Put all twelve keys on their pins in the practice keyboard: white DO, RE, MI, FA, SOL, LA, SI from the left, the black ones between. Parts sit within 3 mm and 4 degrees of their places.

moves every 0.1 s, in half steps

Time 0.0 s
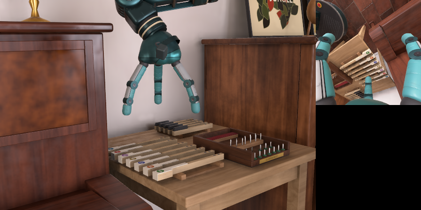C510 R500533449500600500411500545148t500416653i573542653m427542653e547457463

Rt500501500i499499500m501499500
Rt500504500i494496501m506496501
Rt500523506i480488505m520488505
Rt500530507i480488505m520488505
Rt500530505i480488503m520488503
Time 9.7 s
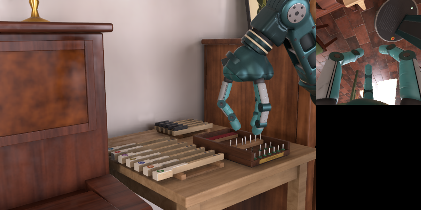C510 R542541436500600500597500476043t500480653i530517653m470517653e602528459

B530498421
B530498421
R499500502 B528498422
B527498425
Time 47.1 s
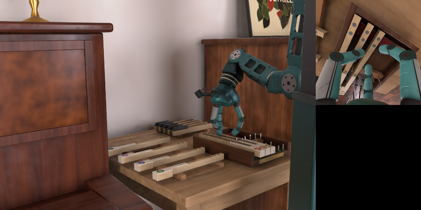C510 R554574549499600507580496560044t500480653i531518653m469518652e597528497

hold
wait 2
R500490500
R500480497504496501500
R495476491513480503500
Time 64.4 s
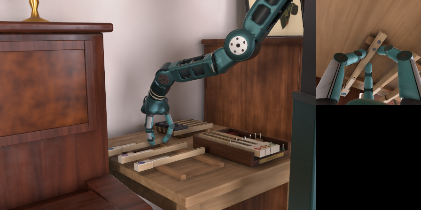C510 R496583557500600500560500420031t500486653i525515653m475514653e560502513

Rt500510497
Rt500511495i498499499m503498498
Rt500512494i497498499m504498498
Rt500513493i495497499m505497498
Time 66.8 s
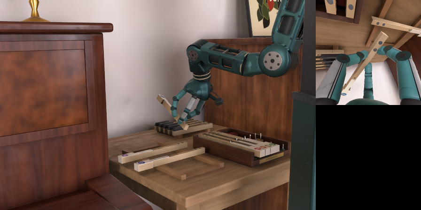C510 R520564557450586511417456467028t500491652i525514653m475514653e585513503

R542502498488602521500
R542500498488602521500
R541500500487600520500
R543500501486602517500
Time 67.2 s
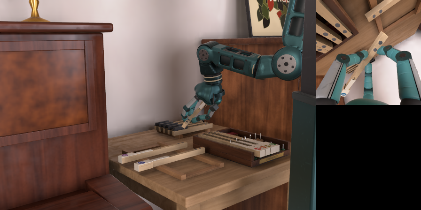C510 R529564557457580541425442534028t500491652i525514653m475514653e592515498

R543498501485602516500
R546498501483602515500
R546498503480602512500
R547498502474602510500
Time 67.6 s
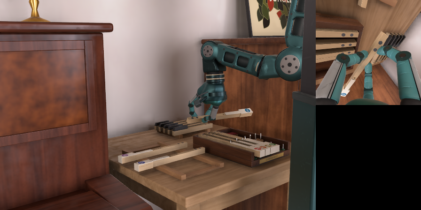C510 R539564557485583554477444580028t500491652i525514653m475514653e593515497

R550500502468598511500
R557502499463596511500
R561504500458592515500
R564504503454588519500
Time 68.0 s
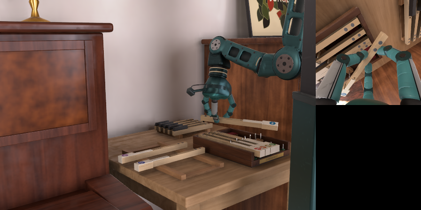C510 R552565556508595531543468585028t500491652i525514653m475514653e593514500

R560508502458574523500
R548512500466558524500
R531516499479536517500
R514516498489518507500
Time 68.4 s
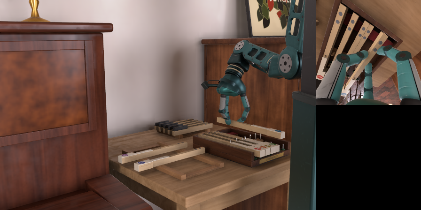C510 R562567555500600504579498562028t500491652i525514653m475514653e597515501

R503510500
R500504500
hold
hold
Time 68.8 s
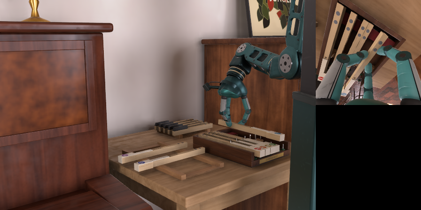C510 R562569555499600503580499560028t500491652i525514653m475514653e597515501

R500506500502500497500
R500512500505500494500
R498514499
R498512499
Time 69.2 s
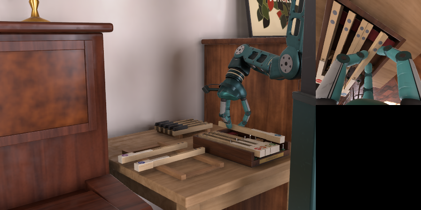C510 R562571555502600505580495559028t500491652i525514653m475514653e597515501

R500512500502500501500
R500512500503500502500
R501510498503500502500
R501508498505500504500
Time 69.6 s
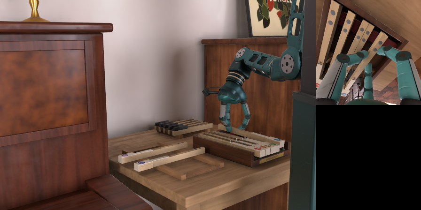C510 R562573555501600507580495559028t500491652i525514653m475514653e598515499

hold
hold
hold
Rt500497499i505503500m495503500
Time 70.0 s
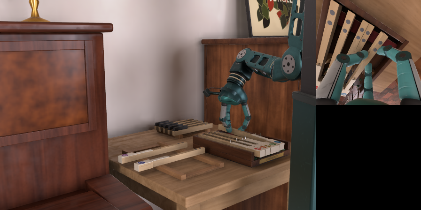C510 R562574555500600508580495559028t500491652i525514653m475514653e598515498

Rt500496499i504502499m496502499
Rt500496499
R500500500t500496499i505503500m495503500
Rt500493500i503502500m497502500
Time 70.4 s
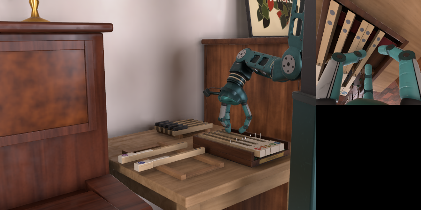C510 R562574555500600508580495559039t500485651i530517652m470517652e598515498

Rt500494501i502501500m499501500
hold
Rt500499501
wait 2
R500490500500498500500
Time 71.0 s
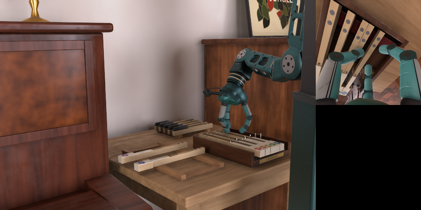C510 R562573555500600508580495560044t500480652i531518652m469518652e598515498

R498482499503494500500
R493476492512478502500
R488474486520458501500
R480480477532434502500
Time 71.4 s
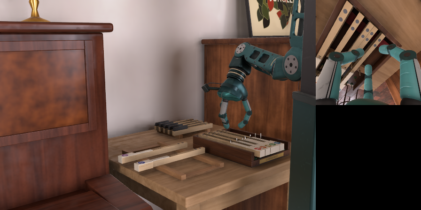C510 R560568554496598519565488575044t500480652i531518652m470518652e599515496

R474490472539416503500
R469494468543406501500
R468492469543402501500
R468492472540402501500
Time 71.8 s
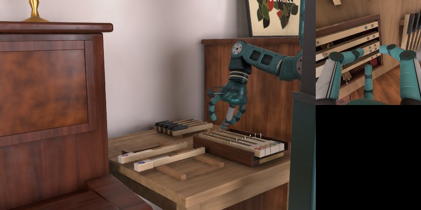C510 R553566548475589539504461592044t500480652i531518652m470518652e603515487

R470494473540402501500
R471496472540402498500
R473496473538400497500
R472498475535400495500
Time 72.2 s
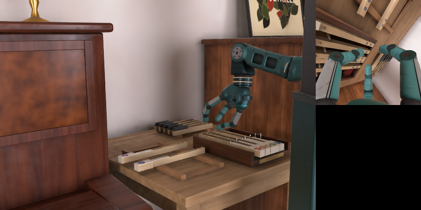C510 R546565542448578534445439557044t500480652i531518652m470518652e608515482

R472498475535400492500
R470500473534400489500
R472500475534400486500
R472502475532400485500
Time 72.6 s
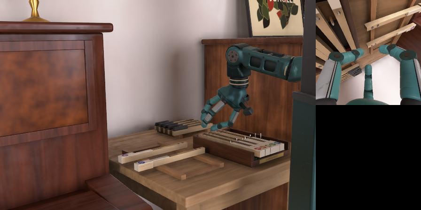C510 R539565536439578511421440489044t500480652i531518652m470518652e609515483

R470502476532400482500
R470504476532400479500
R472506478533402478500
R473506476533402478500
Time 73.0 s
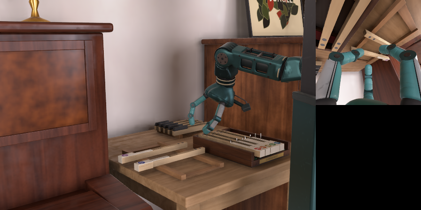C510 R533567531453588489446462425044t500480652i531518652m470518652e606515487

R473508476533402478500
R472510475532402477500
R472512475532402477500
R471512472533402475500
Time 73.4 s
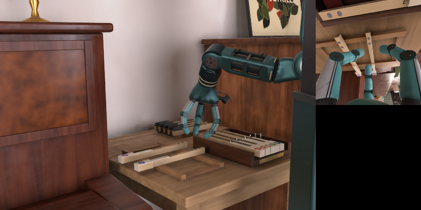C510 R527569525485598488517490402044t500480652i531518652m470518652e600515490

R471514472532406477500
R476520476526420480500
R481524482521438486500
R490522490512464494500
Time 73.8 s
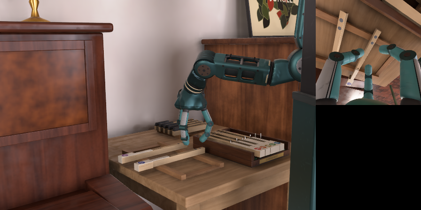C510 R523573522500600499557499418044t500480652i531518652m470518652e597515491

R495518496504484498500
R500510500
R500504500
hold
hold
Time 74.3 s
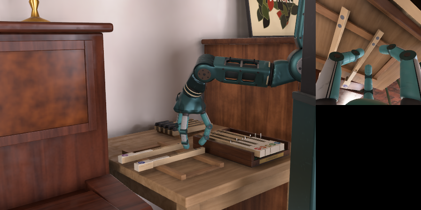C510 R523575521500600500560500420044t500480652i531518652m470518652e597515491

R500516500
R500530500
R501530498
R500522500
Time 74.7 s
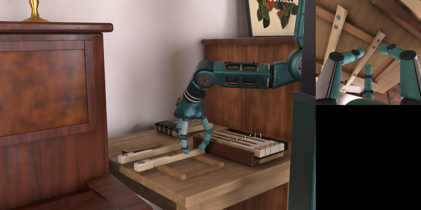C510 R523580521500600500560500420044t500480652i531518652m470518652e597515491

R500518500
R500512500
R500506500
hold
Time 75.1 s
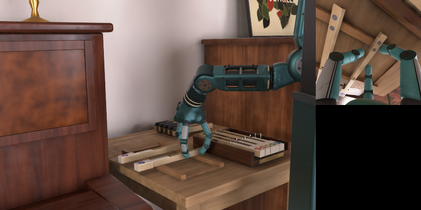C510 R523583521500600500560500420044t500480652i531518652m470518652e597515491

R500500500
hold
Rt500505501i496497501m504498501
hold
Rt500505500i495497500m505497500
Rt500508499i495497500m505497500
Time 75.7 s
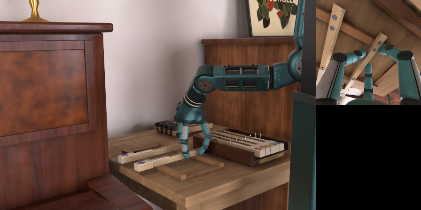C510 R523583521500600500560500420035t500485653i527516653m473516653e597515491

Rt500508498
Rt500509498i498499500m502499500
Rt500510496i498499499m503498499
Rt500511495i497498498m504498498
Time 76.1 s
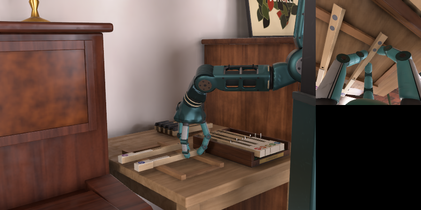C510 R523583521500600500560500420029t500490653i525515653m475514653e597515491

Rt500512494i496498498m505497498
Rt500513493i495497498
Rt500514492i494496498m506496498
Ri492496497m507496497
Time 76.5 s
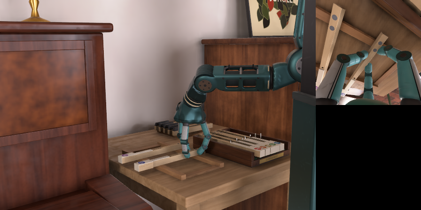C510 R523583521500600500560500420028t500491653i525515653m475514653e597515491

hold
R500498500
R500488500
R500472500
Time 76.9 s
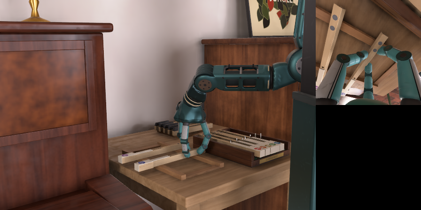C510 R523582521500600500560500420028t500491652i525514652m475514652e597515491

R502454501499504502500
R505440504496512502500
R514446511490536503500
R522458517483560505500
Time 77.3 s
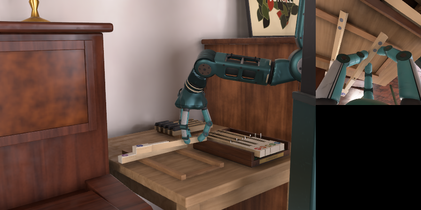C510 R524571522498600497550498413028t500491652i525514652m475514652e598515491

R527472524478582511500
R529480528478594515500
R530486529481600518500
R529488528482602519500
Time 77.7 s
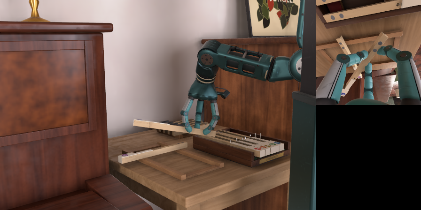C510 R530566527481597488487485402028t500491652i525514652m475514652e599515491

R527490527485602522500
R527492527486600524500
R528496525487600526500
R528498525490602525500
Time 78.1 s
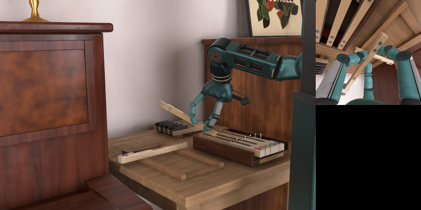C510 R536564533458591501428468438028t500491652i525514652m475514652e604515488

R530500524490602525500
R530500524490602525500
R527500524491602524500
R527500524493600522500
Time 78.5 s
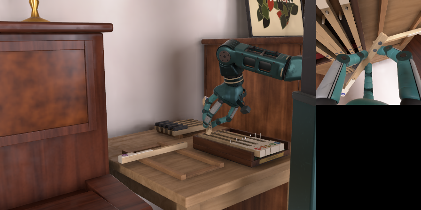C510 R542564539454583531413450504028t500491652i525514652m475514652e608515485

R527500527490602523500
R526500528488602521500
R526498528488604518500
R526498528486602517500
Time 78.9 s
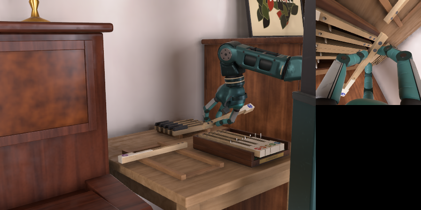C510 R548564545474580553449442563028t500491652i525514652m475514652e607515486

R528498530482602516500
R529500531476602514500
R533500532472600513500
R534502535466596514500
